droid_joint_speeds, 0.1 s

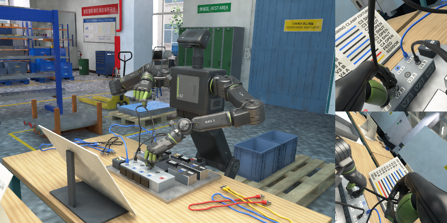R joints 80 19 -65 115 45 -81 47, 469 65 307, 29 13 -95, 73 61 31, 0, tips 17 34 107, 19 50 108, 7 45 63, -10 43 56, -22 42 51. L joints 72 58 -92 107 49 -33 46, 519 184 82, 10 -18 -98, -91 39 -16, 0, tips 16 -42 122, 25 -63 126, 6 -50 120, -10 -40 60, -21 -40 54. Torso joints 452. Base. Camera 1358 1113 612, -69 -69 -23, -71 70 3

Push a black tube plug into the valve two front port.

[0.00, 0.00, 0.00, -0.01, 0.00, 0.01, -0.01, 1.00, 0.000, 0.000, 0.000, 0.000, 0.000, 0.000, 0.000, 0.000, 0.000, 0.000, 0.000, 0.000, 0.000, 0.000, 0.000, -0.03, -0.02, 0.00, -0.02, -0.03, 0.02, 0.01, 1.00, 0.000, 0.000, 0.000, -0.008, 0.012, -0.003, 0.000, 0.000, 0.000, 0.000, 0.000, 0.000, 0.000, 0.000, 0.000, 0.000, 0.000, 0.000, 0.00]
